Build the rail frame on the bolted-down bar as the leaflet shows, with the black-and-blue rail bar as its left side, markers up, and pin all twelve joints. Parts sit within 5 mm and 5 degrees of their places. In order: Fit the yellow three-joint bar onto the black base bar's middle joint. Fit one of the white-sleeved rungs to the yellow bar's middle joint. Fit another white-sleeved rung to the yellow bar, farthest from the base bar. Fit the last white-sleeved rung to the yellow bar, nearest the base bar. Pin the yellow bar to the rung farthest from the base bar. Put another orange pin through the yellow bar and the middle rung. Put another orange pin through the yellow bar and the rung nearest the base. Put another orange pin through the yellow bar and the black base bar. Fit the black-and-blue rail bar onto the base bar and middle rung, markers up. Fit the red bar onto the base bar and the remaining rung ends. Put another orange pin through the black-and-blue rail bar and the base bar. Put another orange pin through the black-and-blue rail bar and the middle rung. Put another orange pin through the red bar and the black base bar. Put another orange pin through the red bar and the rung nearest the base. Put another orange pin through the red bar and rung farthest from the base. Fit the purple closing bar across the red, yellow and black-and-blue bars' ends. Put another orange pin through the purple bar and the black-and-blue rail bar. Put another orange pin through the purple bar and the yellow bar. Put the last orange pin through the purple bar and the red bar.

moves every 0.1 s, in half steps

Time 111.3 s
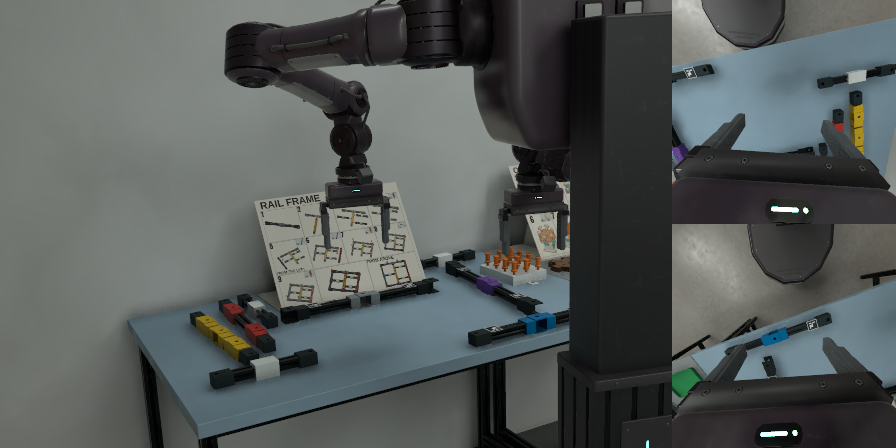C512 R596599625500600500401500483110e650563554 L505590624500600500401500483110e466492569

R503498499 L503498499
R502498501
R499496506504496500500
R492492519512488499500 L502498496
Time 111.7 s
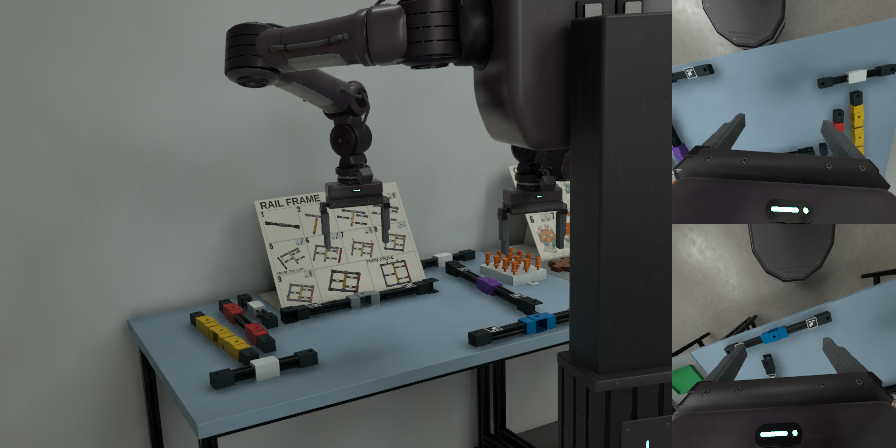C512 R595598627500600502402501481110e650563555 L505590624500600500401500483110e466492569

R486486531522480498500
R479482543529472497500
R472476551531464497500
R469474554537456495500
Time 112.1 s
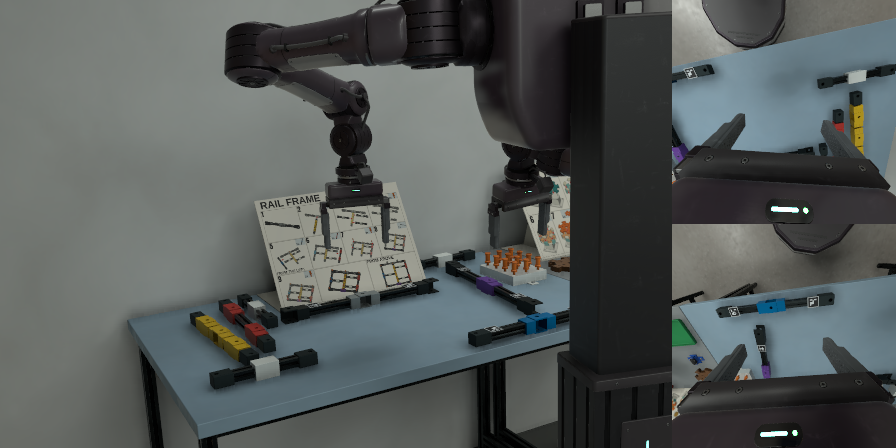C512 R590594637500597524409510459110e655562564 L505590624500600500401500483110e466492569

R464472553541448492500
R464474549541444491500
R466482541541438488500
R476492532535434485500
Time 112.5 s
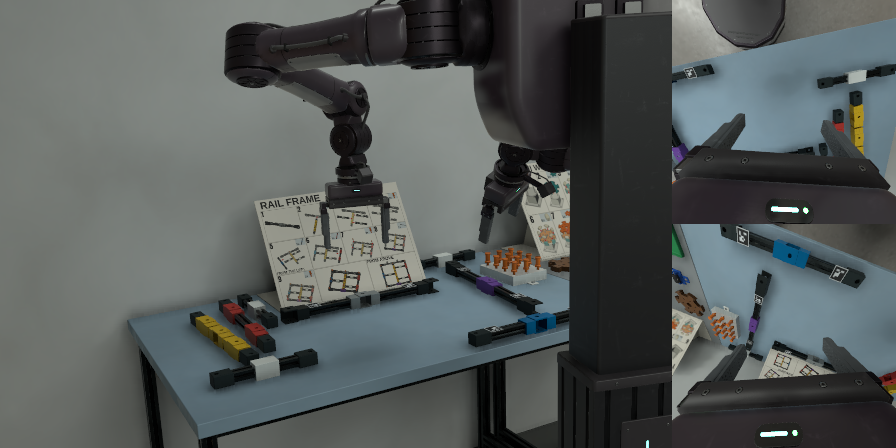C512 R582590647491586551437535430110e667556581 L505590624500600500401500483110e466492569

R489506524531432480500
R510522515527432476500e566432572
R538536509518434471500e569422565
R569550503510438469500e568416551
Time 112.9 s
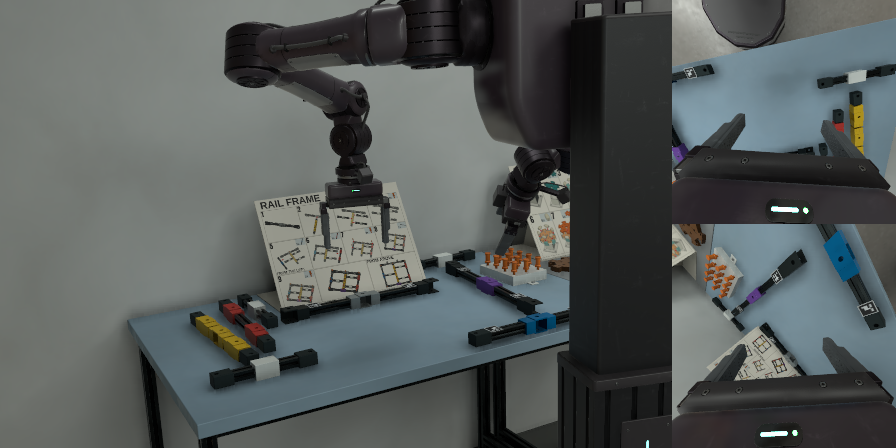C512 R586596651479579558486556418110e682541597 L505590624500600500401500483110e466492568

R598558499500446466500e570412535
R626558493491454466500e566408522
R650554488484462466500e564406512
R665548480479472468500e560410498
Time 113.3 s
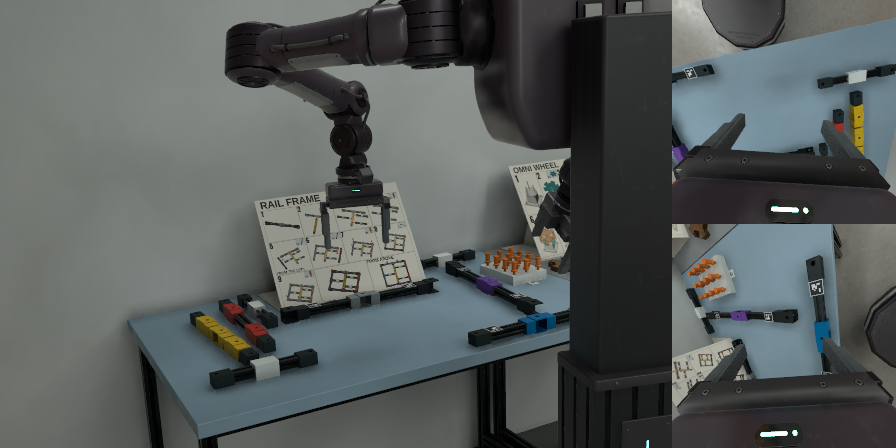C512 R615608649484588545528548417110e697521602 L505590624500600500401500483110e466492568

R671538470475480471500e553418486
R668526459472488476500e547426476
R657516449471496482500e543436466
R641508442471502487500e536448463
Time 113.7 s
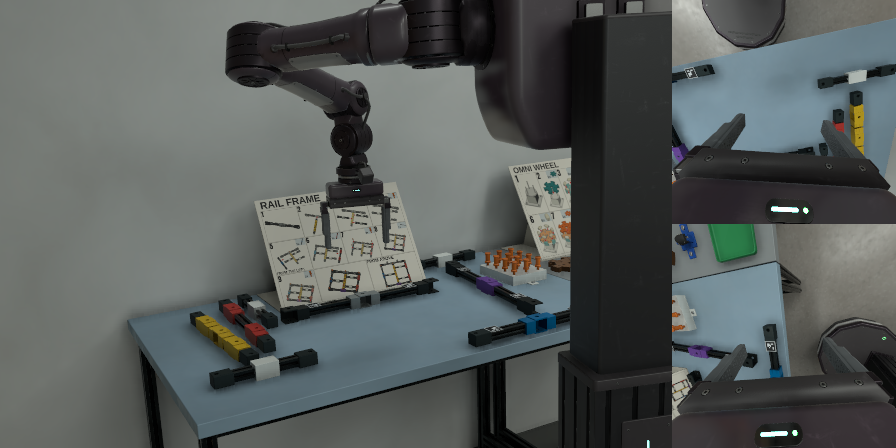C512 R651614640496597525540524412110e709504596 L505590624500600500401500483110e466492568

R621502436472504489500e529458463
R599498435473506495500e521468466
R576498439477508497500e519474469
R557498449482508499500e512480477
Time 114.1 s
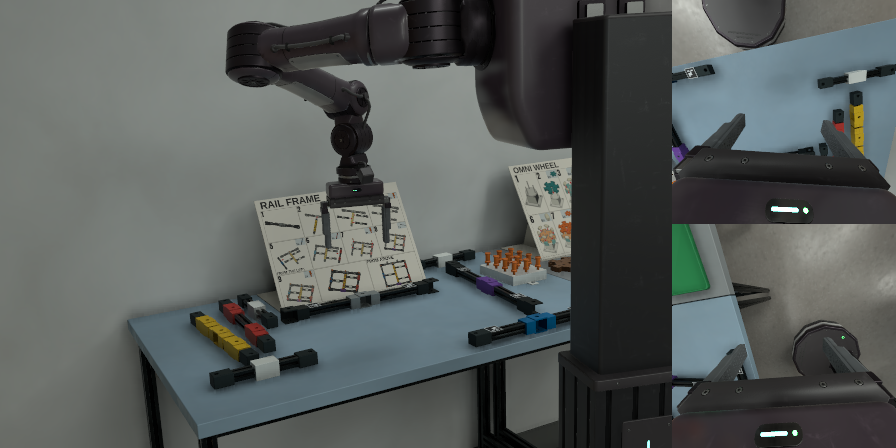C512 R671614627500600506536506407110e715496587 L505590624500600500401500483110e466492568

R541496458487506500500
R525496470491504500500
R511498483
R503498495497502501500
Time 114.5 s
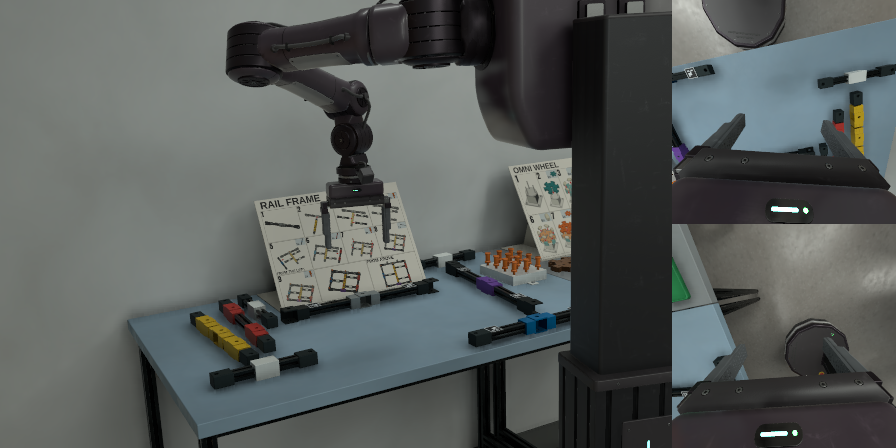C512 R676613621500600500534500406110e717494583 L505590624500600500401500483110e466492569

hold
R498498499500500500500
hold
B501500500
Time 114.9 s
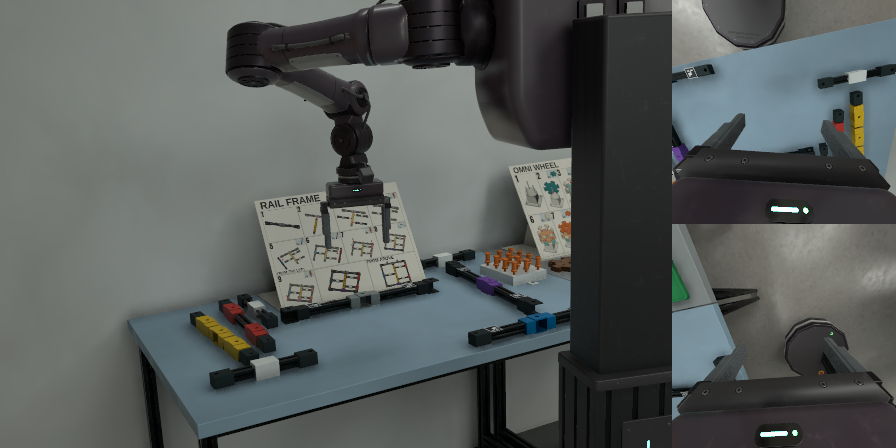C512 R676613622500600500533500406110e717494583 L505590624500600500401500483110e466492569

B505502500
B513505500
B522507501
R495500504 B529509501
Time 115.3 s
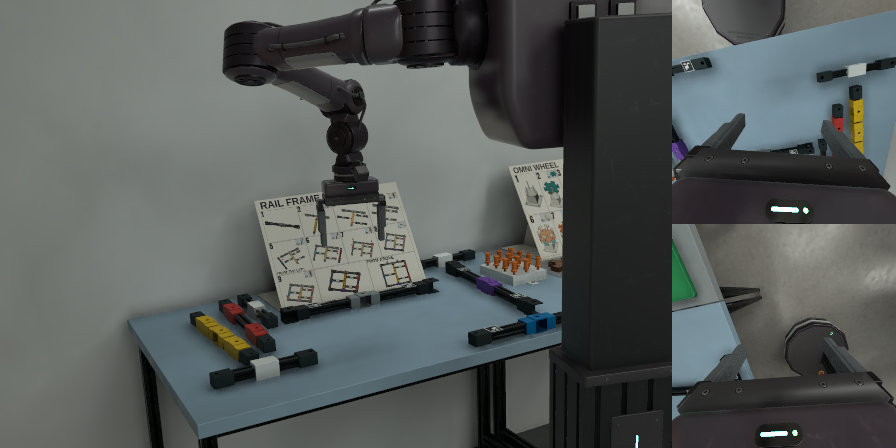C512 R673613628500600500533500406110e714494588 L502590630500600500401500483110e463492574

B535512501
B541514501
B545515502
B547516502
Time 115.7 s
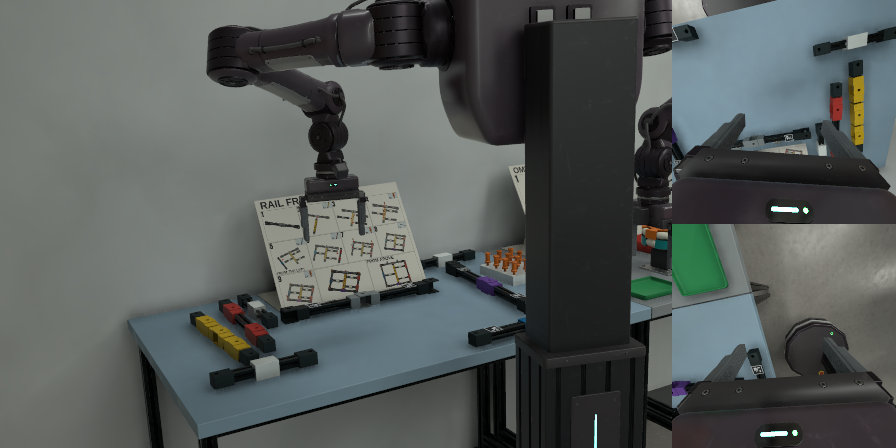C512 R663613646500600500534500406110e705494605 L492590647500600500402500483110e455492589

B549517501
B549517501
B547516502
B544515502
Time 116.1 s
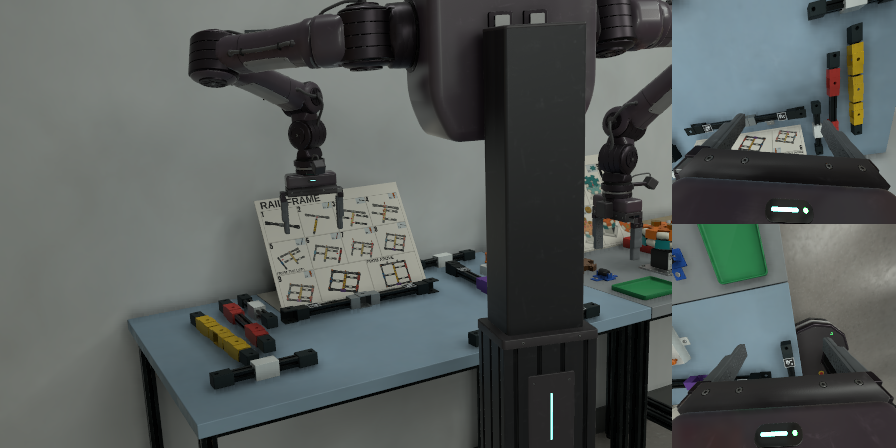C512 R651613666500600500534500406110e694494625 L481590667500600500402500482110e443492608

B541513501
B536512501
B529510501
B521507501
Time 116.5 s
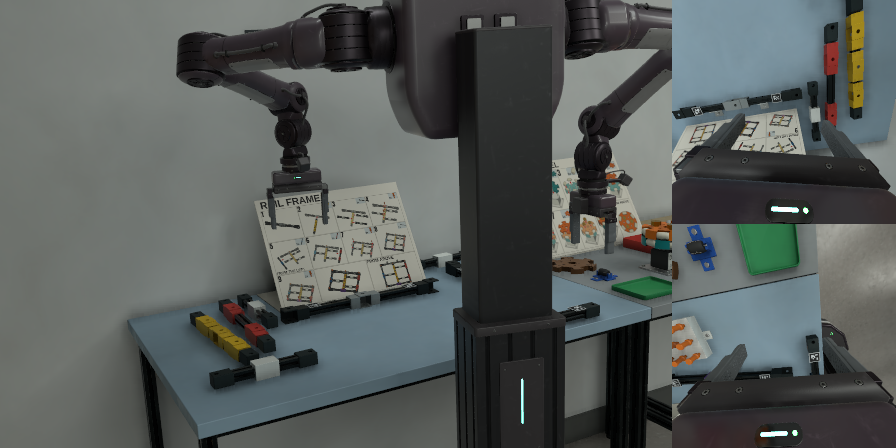C512 R644613680500600500535500406110e685494640 L473590680500600499402500482110e435492622

B514504500
hold
hold
hold
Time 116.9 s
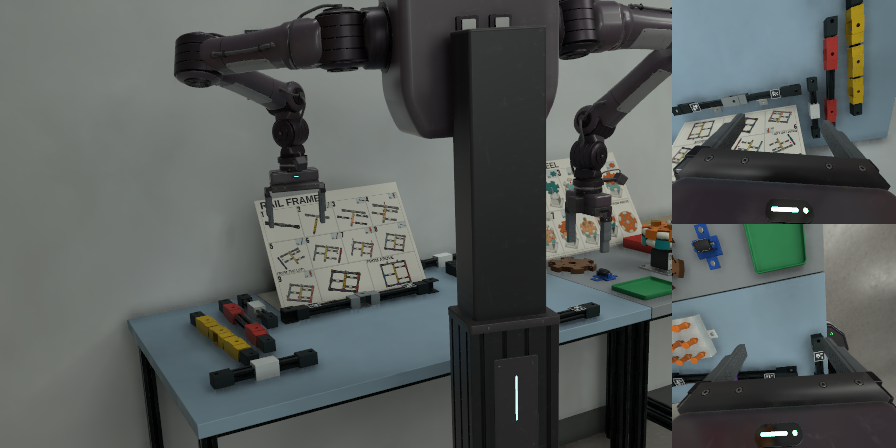C512 R643613681500600500535500406110e684493643 L472590682500600500402500482110e433492625

hold
hold
hold
L488508498500514500460
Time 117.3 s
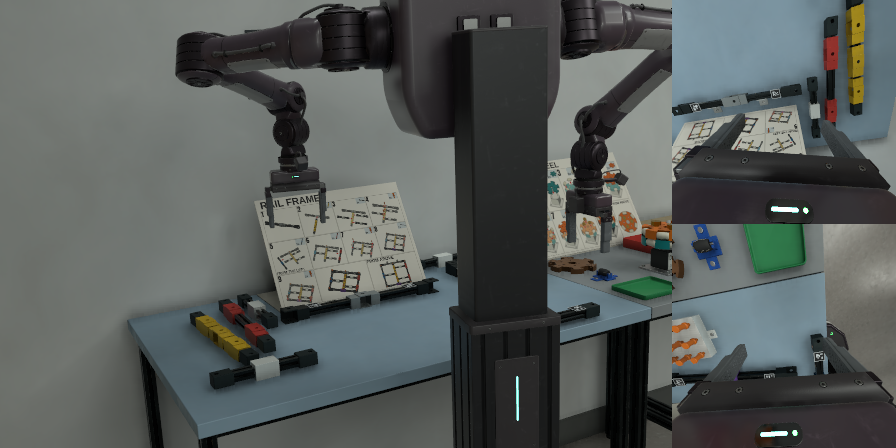C512 R643613682500600500535500406110e684494643 L472590682500600500401500483110e433492626

R500498496 L477516492500532500460
L463526488500550500460
R500498496 L451536489500564500500
L444540489500572500460
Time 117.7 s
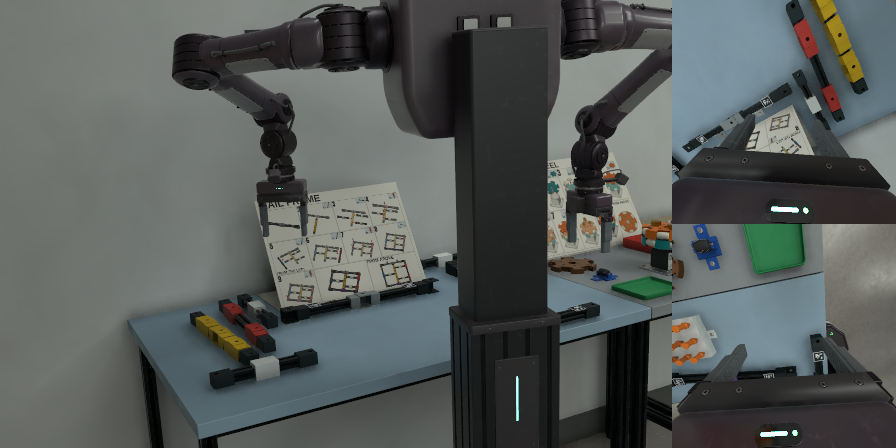C512 R643613681500600500535500406110e684494643 L463597680500600499403500524074e432493623

L444540489503574499469
L446540490503574499500e498502495
L447540489500574500500e501498503
L446538490500574500500
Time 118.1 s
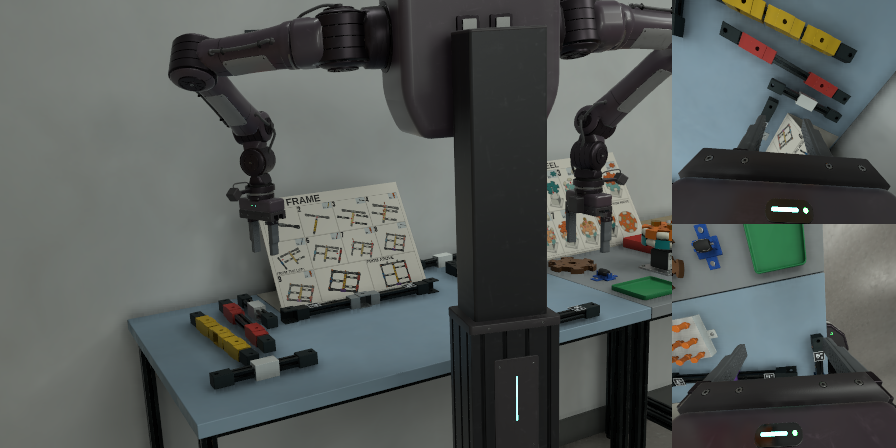C512 R643613682500600500535500406110e684493643 L451606678501600499431501573050e431494621

L447540489502574501500
L447540489502574501500
L447540489500574500500
L446540490500574500500
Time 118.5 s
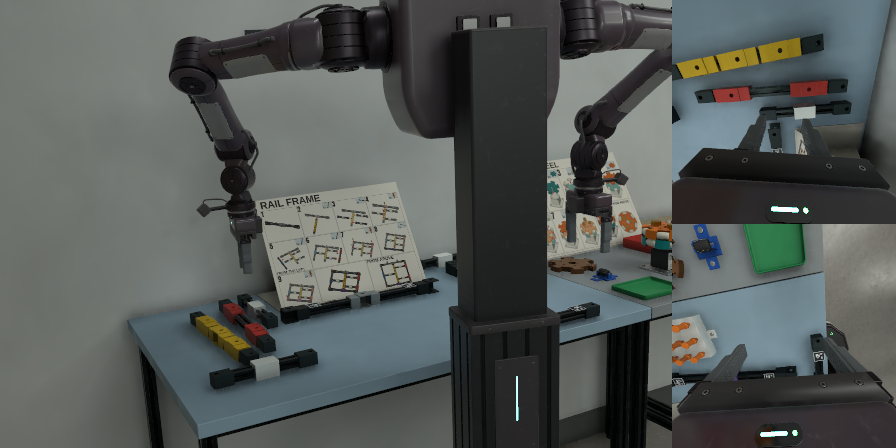C512 R643613681500600500535500406110e684494643 L439616676500600499481501598050e432495621

L446540490502574501500
L448540491502574501500e507520508
L447538489500574500500e508526507
L447540489500574500500e511526513
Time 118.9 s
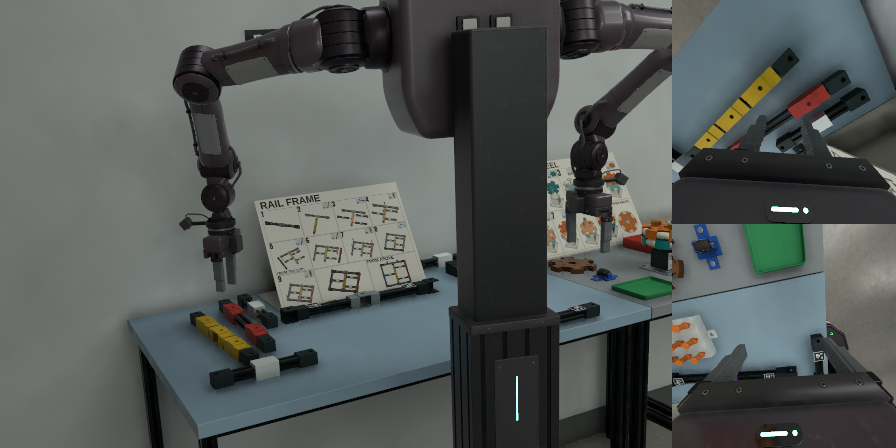C512 R643613682500600500535500406110e684494643 L426625674500600499537501593050e433500623

L448540491502574501500e513528518
L449538490502572501500e513532514
L449536490500570500500e517534519
L459530491500556500500
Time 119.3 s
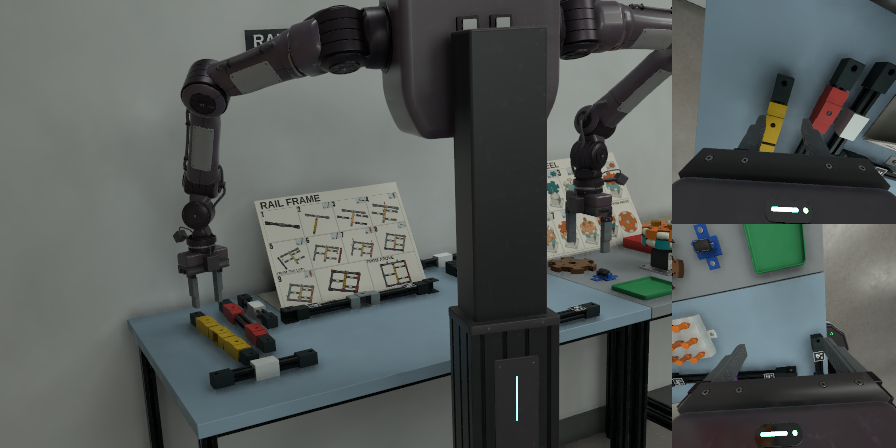C512 R643613681500600500535500406110e684494643 L415634673500600499579500561050e436506627

L473520494502540501500
L487508495502520501500
L497500498500506500500
hold
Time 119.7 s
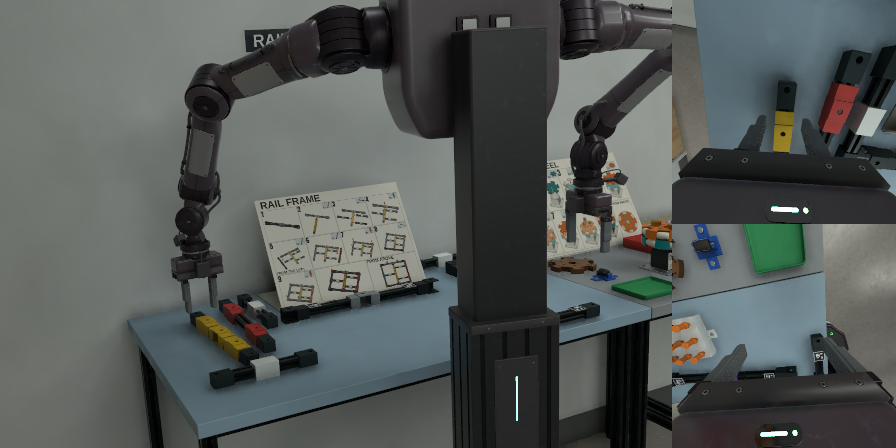C512 R643613682500600500535500406110e684494643 L413636672500600500587500550050e437509629

hold
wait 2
L502496497
L503496495
hold
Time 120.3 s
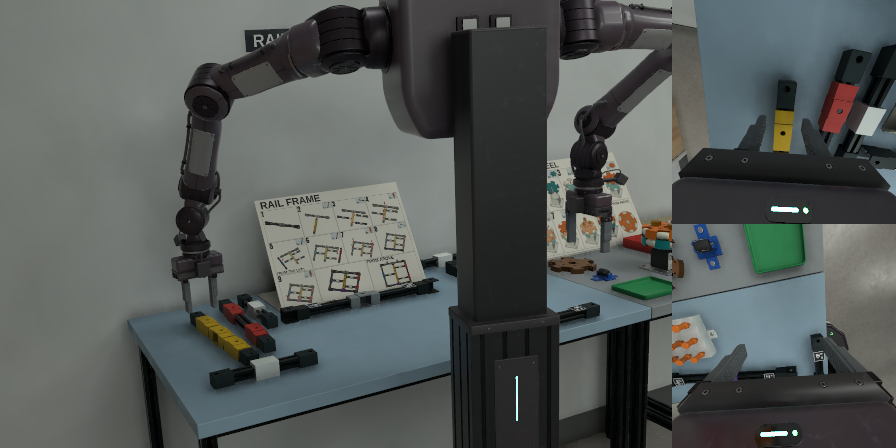C512 R643613682500600500535500406110e684494643 L413636672500600499587500550050e437508628

hold
hold
L502516497
L502534497
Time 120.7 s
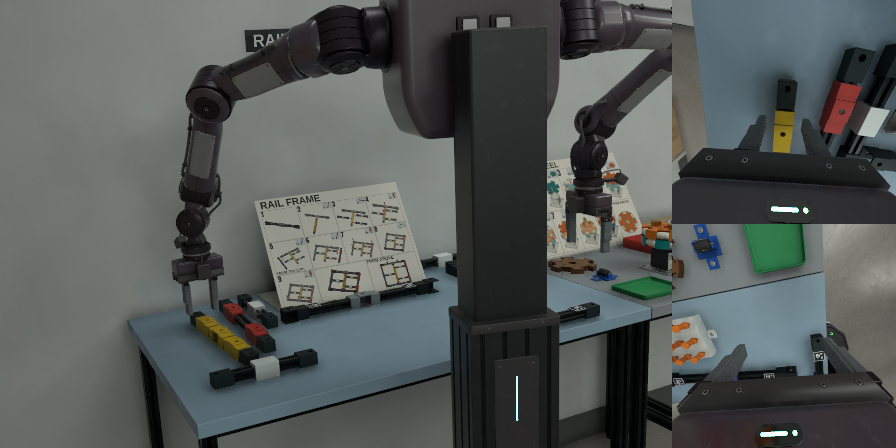C512 R643613681500600500535500406110e684494643 L413638672500600499587500550050e438509629

L502540497
L501534498502498501500
L501528498
L501522498
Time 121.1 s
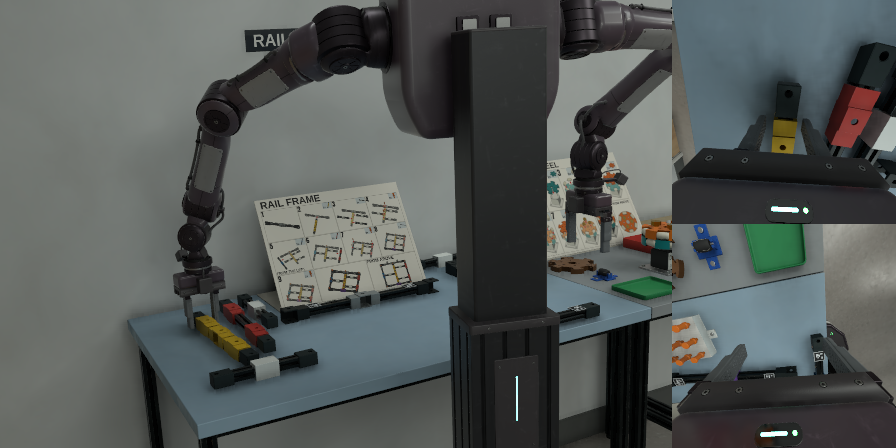C512 R643613682500600500535500406110e684494643 L413646672500600500586500551050e442517631

L503512499
hold
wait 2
L499498497500500500460
L499498497500500500460
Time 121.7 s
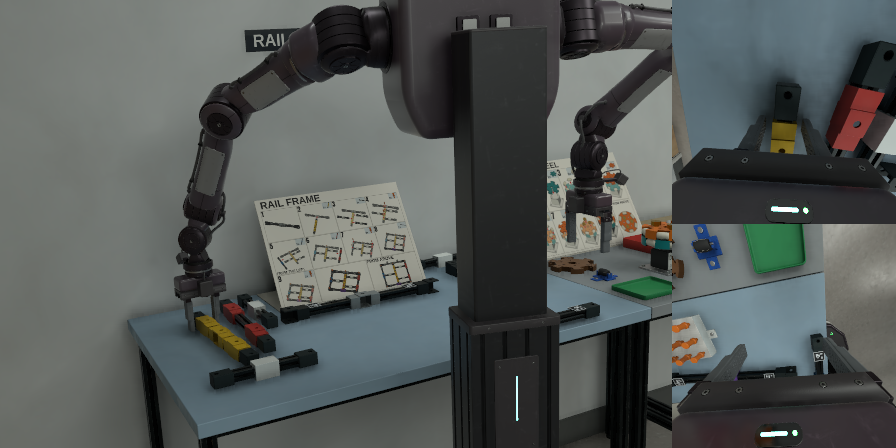C512 R643613682500600500535500406110e684494643 L413647672500600500586500551050e443519632

L501498498500502500460
hold
L501498498500500500460
L502498497500498500470
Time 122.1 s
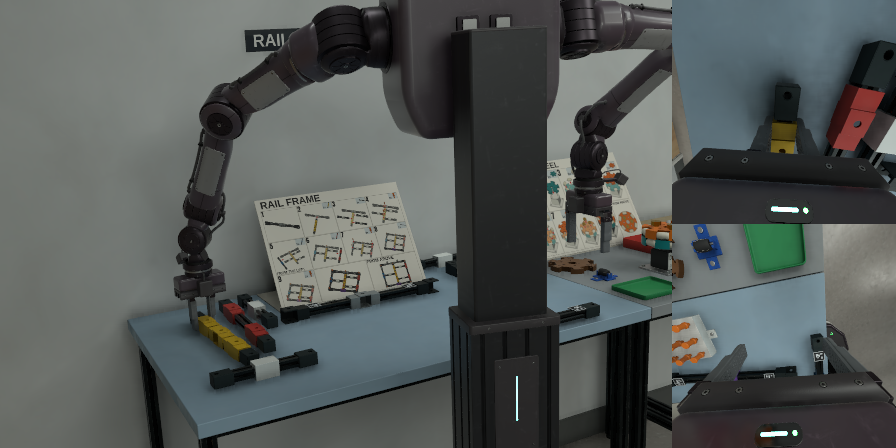C512 R643613682500600500535500406110e684494643 L413647672500600500587500550030e443519632

hold
L501498498
L501486498
L501466498
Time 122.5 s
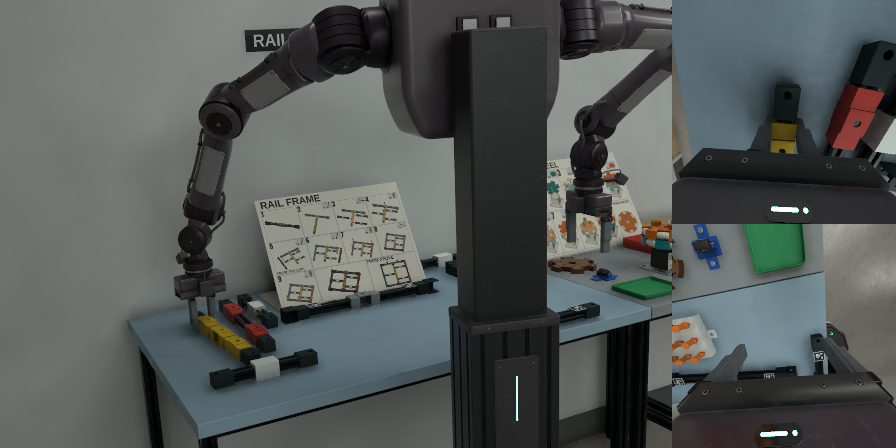C512 R643613682500600500535500406110e684494643 L413646672500600500586500551030e443518631

L504448497
L508438498
L528444499
L559456501498502499500
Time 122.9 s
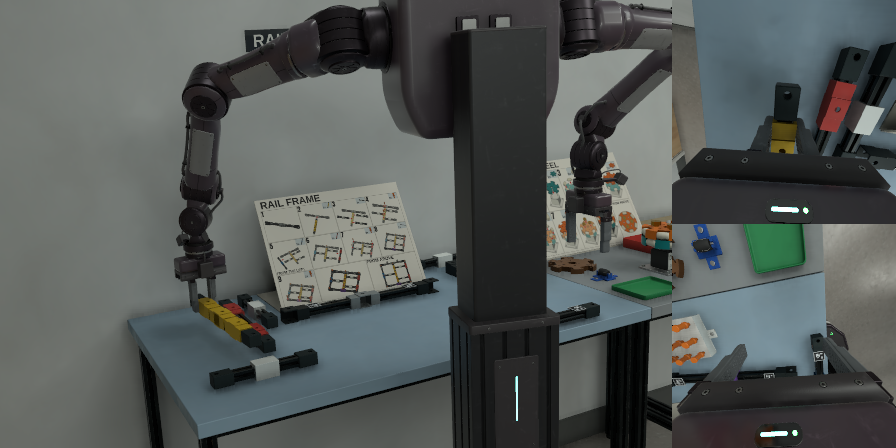C512 R643613681500600500535500406110e684494643 L416635672500600501586500551030e436507626

L587470505
L601482508498502499500
L607488509
L608490508498504499500
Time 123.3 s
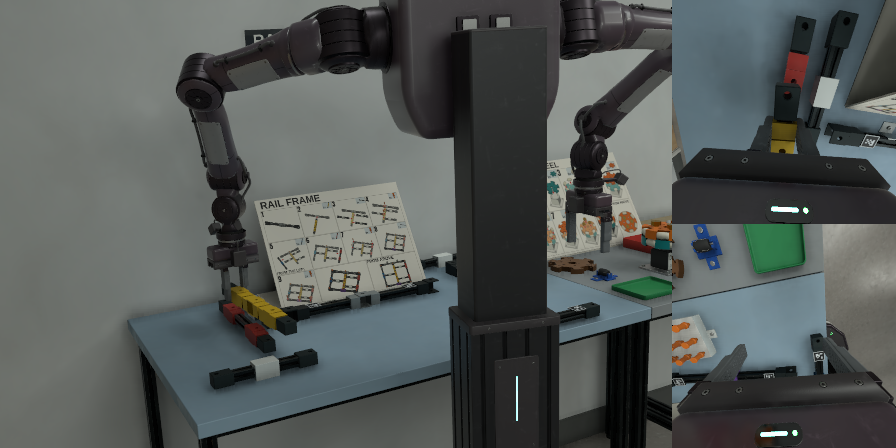C512 R643613682500600500535500406110e684494643 L436630674499600501587500549030e434503625

L608490508
L609492506499502497500
L609496506499504497500
L608498508497504498500e528514548
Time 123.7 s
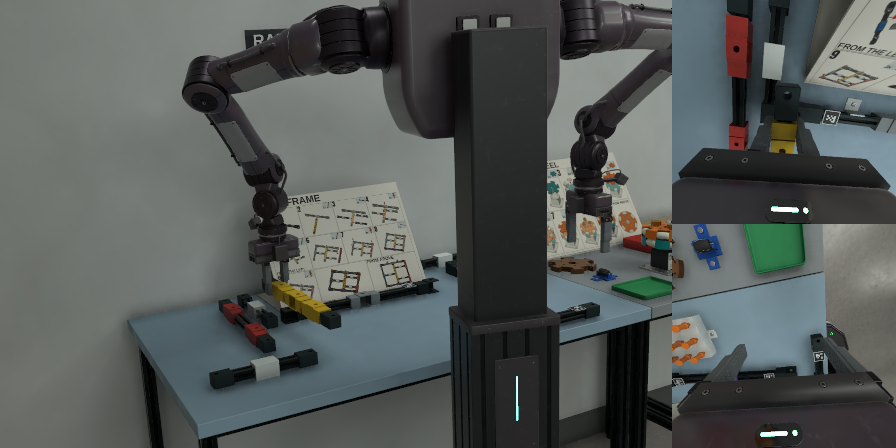C512 R643613682500600500535500406110e684494643 L460629676500600501588500547030e437505629

L608500508e534516554
L608502508497502498500e538522551
L608504508498504499500e542524551
L608502508498504499500e547524551
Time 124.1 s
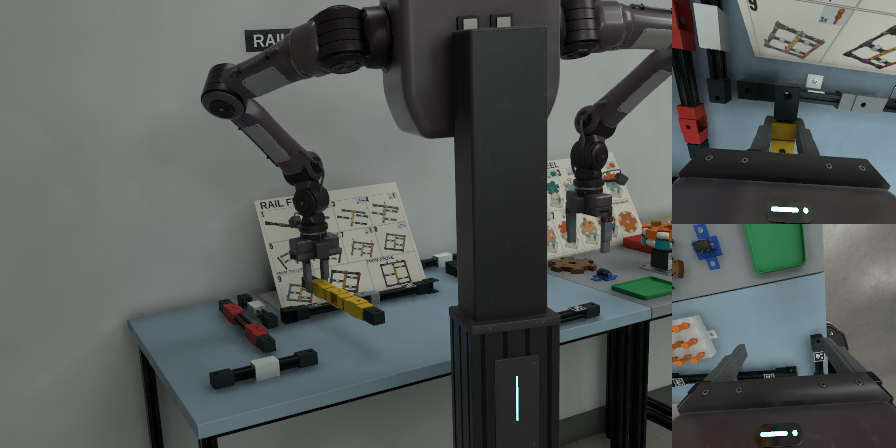C512 R643613682500600500535500406110e684494643 L484630678500600500589500545030e445509640

L607502505498504499500e554526551
L606504507e560528549
L602510506499502497500e564530545
L589520504498502499500
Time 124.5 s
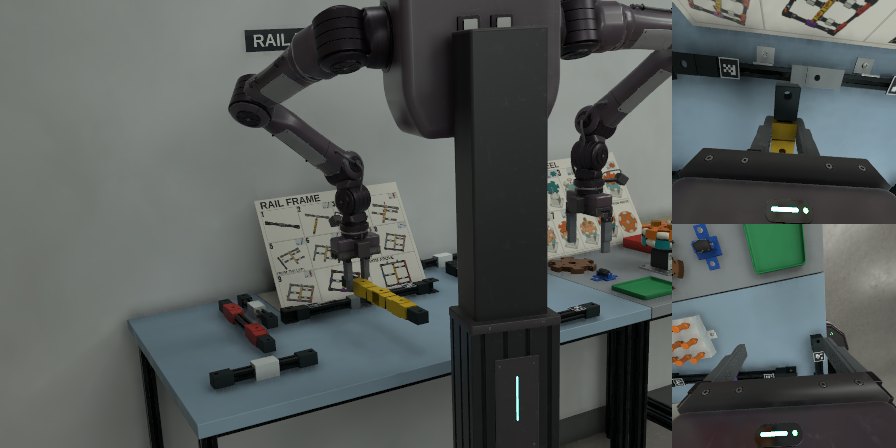C512 R643613682500600500535500406110e684494643 L508632680500600500590500544030e457516650

L564532504498502499500
L536546502
L513552498
L502552497
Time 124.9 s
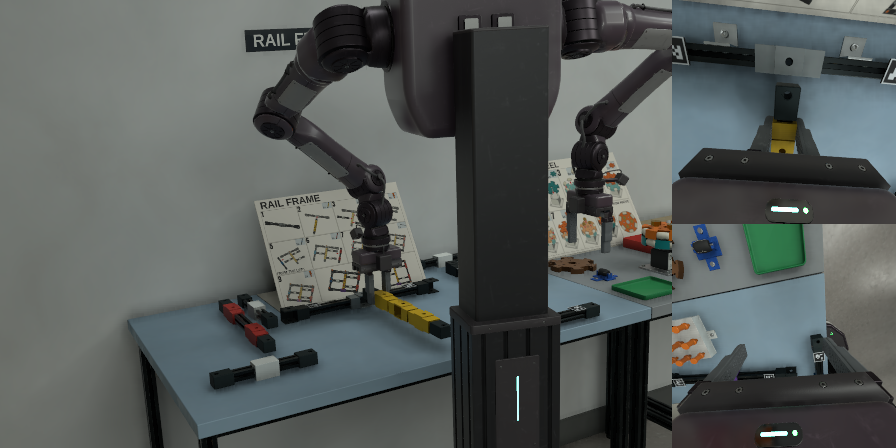C512 R643613682500600500535500406110e684493643 L518642681500600499590500543030e468523654

L497536498
L499514497
L499500497
hold
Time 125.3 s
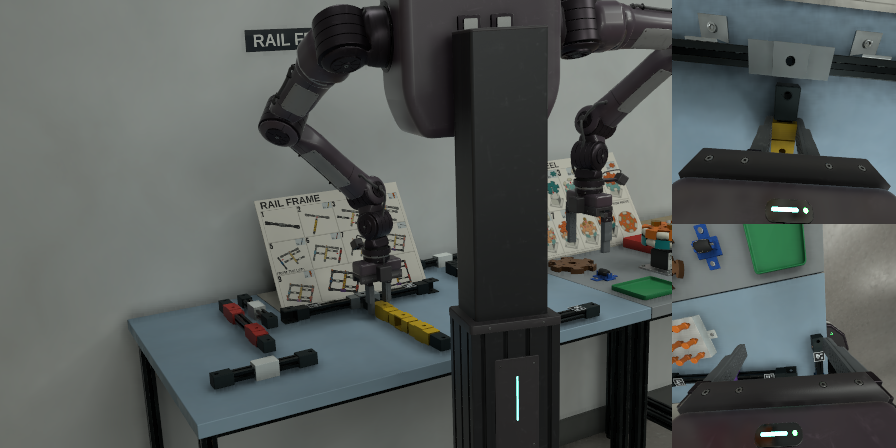C512 R643613682500600500535500406110e684493643 L517647681500600500590500543030e470526653

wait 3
L497498498
hold
L497498496
hold
hold
L498502499498500499509
L497504501
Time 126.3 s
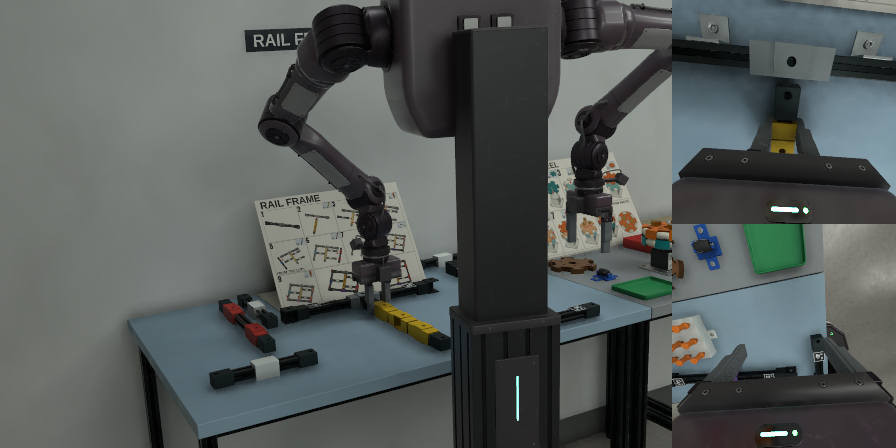C512 R643613682500600500535500406110e684493643 L517647681500600499590500543030e470526653

L495504504500500500500
L494504506
L493504505
hold
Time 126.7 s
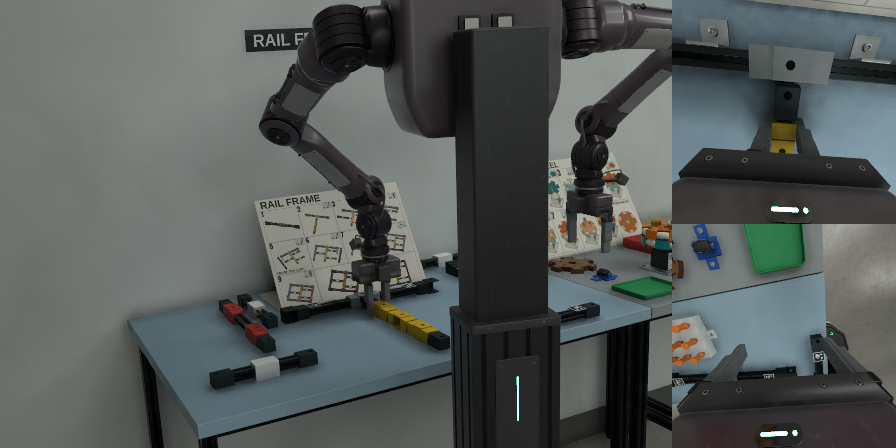C512 R643613681500600500535500406110e684493644 L517647682500600499590500543030e470526653

L496504500
hold
hold
L494504506
L490504513500500500509
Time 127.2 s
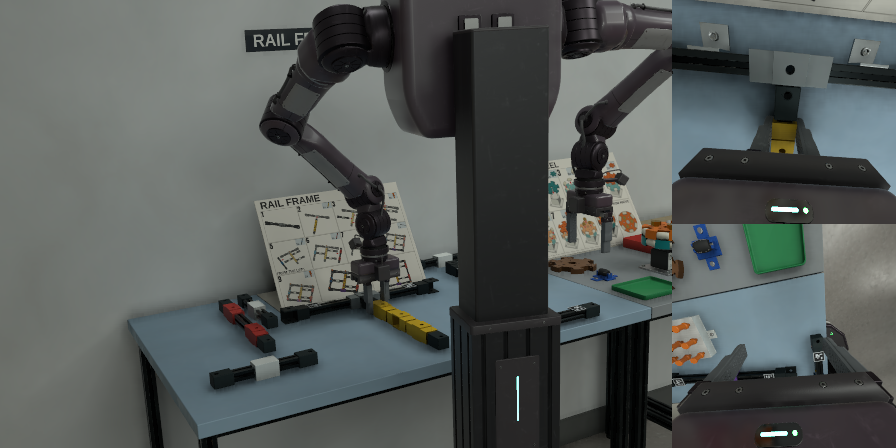C512 R643613681500600500535500406110e684493643 L516647683500600499590500543030e470526653

L488504518
L487504520
L488504518
L489504516
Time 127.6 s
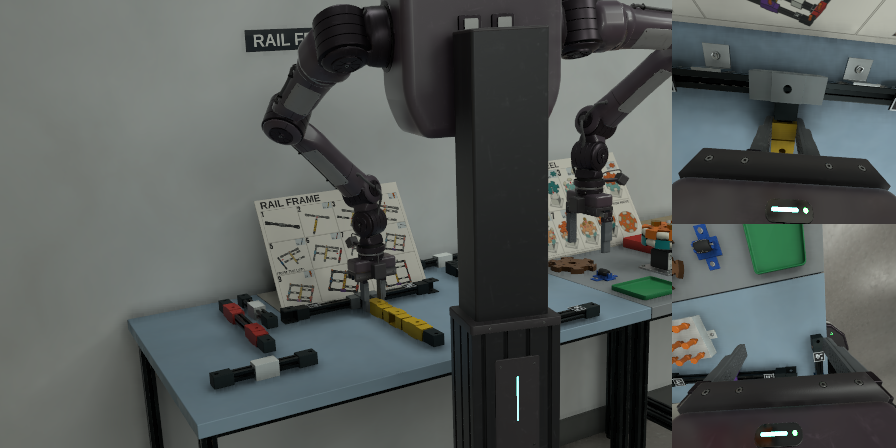C512 R643613682500600500535500406110e684493643 L514647688500600499590500543030e471526654

L490504510
L493504505
hold
hold
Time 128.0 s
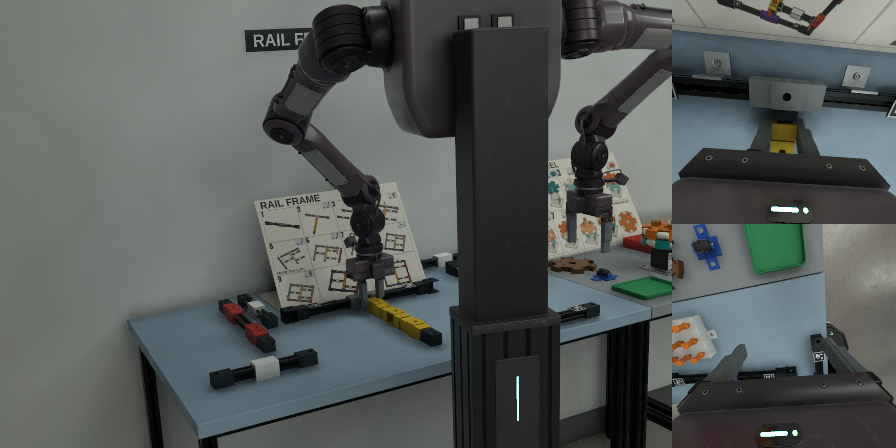C512 R643613682500600500535500406110e684493643 L514647689500600499590500543030e472526655

hold
L497502498502500501516
hold
hold
hold
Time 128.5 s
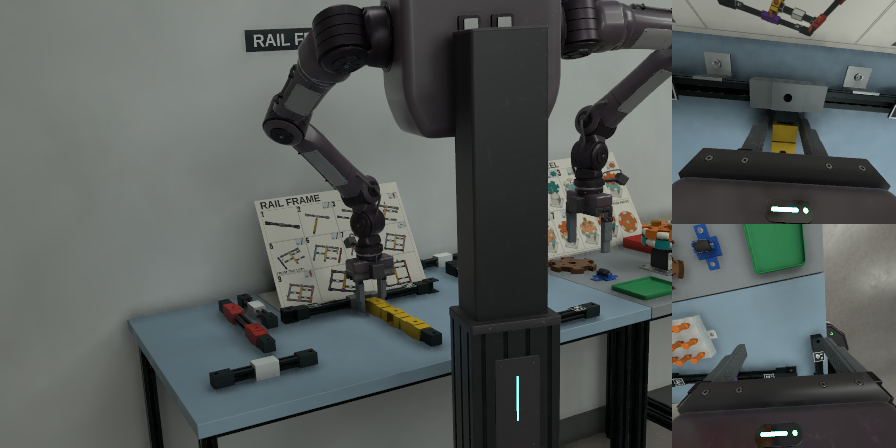C512 R643613682500600500535500406110e684493643 L513647689500600500590500543046e472526655

L499496497
L499478497
L498458499
L495446497
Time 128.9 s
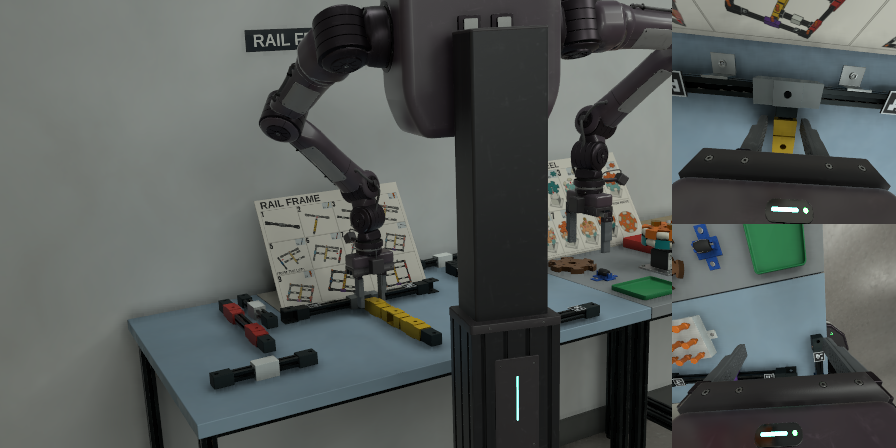C512 R643613682500600500535500406110e684493643 L513643689500600500590500543046e469523655

L486444492
L462450486e455462491
L436460476e443462479
L417470472e436464467
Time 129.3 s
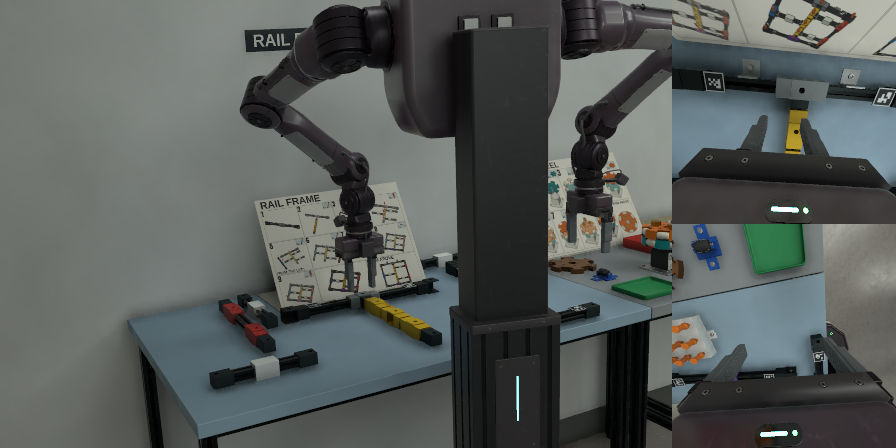C512 R643613682500600500535500406110e684494643 L506632686500600500590500543046e459515652

L407476473
L401480477
L400482483
L401482488
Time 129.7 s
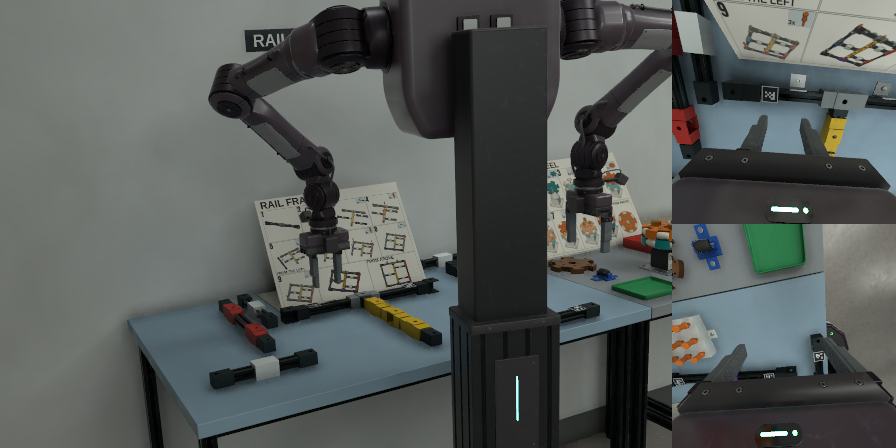C512 R643613682500600500535500406110e684494643 L484627682500600500590500543046e445508641

L400482495
L399482501
L401482504
L413490509e489484487
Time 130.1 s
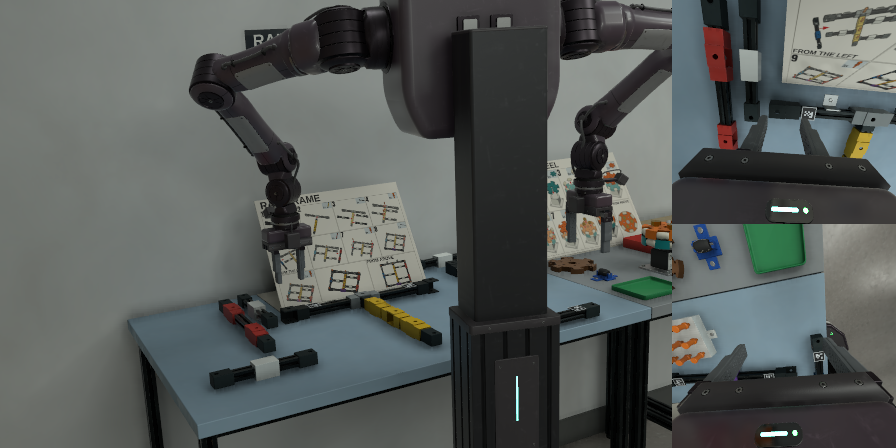C512 R643613682500600500535500406110e684494643 L462624682500600500590500543046e438503633

L426504509e499494502
L435528514
L443550512
L459552507
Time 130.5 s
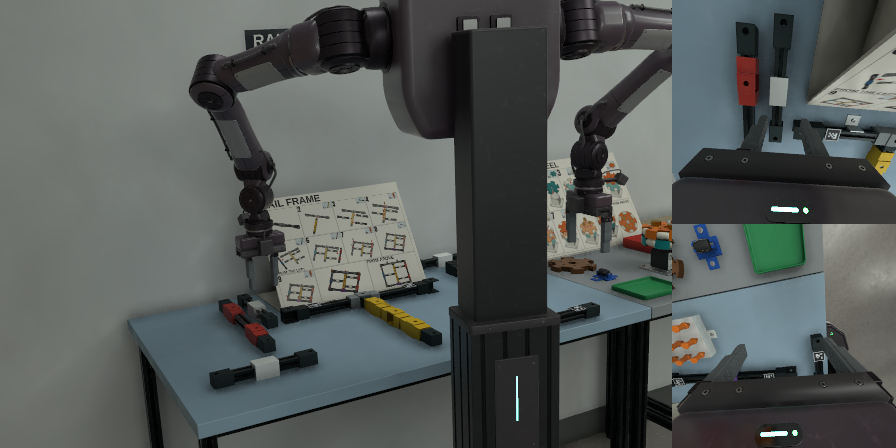C512 R643613682500600500535500406110e684494643 L447629685500600500590500543046e439505634

L477540503
L491520500
hold
L501498498
